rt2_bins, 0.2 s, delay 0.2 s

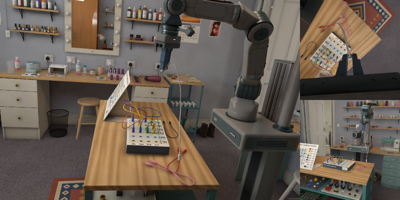R 558 198 1255, 5 -5 -100, 72 70 0, 11. Base. Camera 774 1093 1393, -18 -94 -29, -98 16 9

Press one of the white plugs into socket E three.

0 141 128 127 145 139 83 254 128 128 128
